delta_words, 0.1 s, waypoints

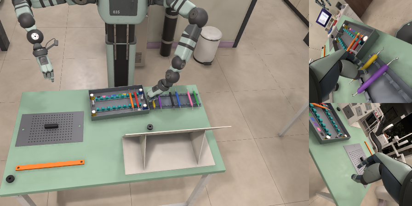R -412 907 875, 0 100 0, 46 0 -89, 13, tips 12 21 104, 12 58 106, 5 37 62, -8 33 55. L 100 1025 879, 11 99 2, 98 -11 16, 3, tips 12 -28 104, 13 -51 106, 6 -36 62, -8 -33 55. Base. Camera 1048, 8 77 64, 99 -11 0

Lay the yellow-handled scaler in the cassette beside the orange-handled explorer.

R right 0 tipaway 0 open 1t500500500i500501500m500500500r500500499 L right 1 up 10 close 3t501495498i501506498m500500500r500500500 B500500500
